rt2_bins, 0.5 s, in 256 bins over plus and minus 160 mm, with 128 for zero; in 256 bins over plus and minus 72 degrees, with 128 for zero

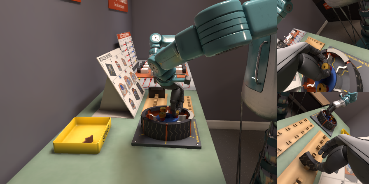R 493 -357 94, 0 0 -100, 1 100 0, 24, tips 15 27 125, 24 66 125, 7 66 125. L 403 52 76, 1 1 -100, 33 94 1, 17, tips 16 -30 124, 24 -63 125, 6 -62 125. Base. Camera 421 888 387, 13 -95 -27, -99 -13 -2

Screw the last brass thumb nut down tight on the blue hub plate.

0 128 128 128 128 128 128 192 128 128 128 128 128 128 128 128 128 128 128 129 128 128 26 251 128 128 128 128 128 128 128 128 128 128 128 128
